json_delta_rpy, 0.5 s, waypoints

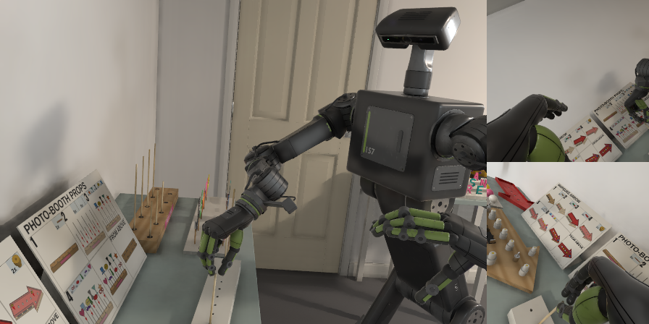R 577 68 927, 21 12 -97, 97 12 22, 5, tips 15 33 124, 17 58 126, 5 50 121, -10 40 66, -22 38 59. L 446 424 1106, 55 -56 -62, -43 44 -79, 96, tips 15 12 123, 21 -106 124, 4 -106 125, -13 -107 122, -28 -104 102. Base. Camera 902 817 1371, -43 -87 -24, -90 42 8

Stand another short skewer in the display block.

{"right": {"position": {"x": -3.9, "y": 2.0, "z": -25.6}, "rotation": {"roll": 0.1, "pitch": -0.2, "yaw": 0.0}, "thumb": {"thumb_x": 0.1, "thumb_y": 0.0, "thumb_z": 0.0}, "index": {"index_x": -0.2, "index_y": -0.2, "index_z": -0.3}, "middle": {"middle_x": 0.1, "middle_y": 0.0, "middle_z": -0.1}, "ring": {"ring_x": 0.0, "ring_y": 0.1, "ring_z": 0.4}, "little": {"little_x": 0.2, "little_y": -0.1, "little_z": 0.0}}, "left": {"position": {"x": -0.2, "y": -0.7, "z": 0.2}, "rotation": {"roll": 0.1, "pitch": 0.0, "yaw": 0.0}}, "base": {"forward": -0.1, "left": -0.1, "turn_left": 0.0}}
